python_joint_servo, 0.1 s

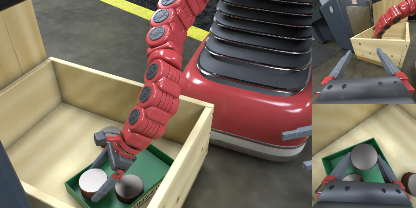R joints -57 1 29 13 -159 22 87, 614 -290 126, 40 -49 -77, -76 -64 1, 75. L joints 34 0 13 22 108 -31 83, 477 153 310, 51 -85 -13, -86 -50 -9, 80. Torso joints 145. Camera 987 55 791, -71 -31 -64, -40 92 -1
right.servo_j([-0.995, 0.020, 0.508, 0.220, -2.783, 0.387, 1.523])
right.gripper.move(0.075)
left.servo_j([0.601, 0.003, 0.223, 0.386, 1.891, -0.546, 1.451])
left.gripper.move(0.080)
torso.move(0.145)

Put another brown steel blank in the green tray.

right.servo_j([-1.079, 0.011, 0.512, 0.196, -2.761, 0.366, 1.563])
right.gripper.move(0.063)
left.servo_j([0.602, 0.003, 0.223, 0.385, 1.892, -0.547, 1.448])
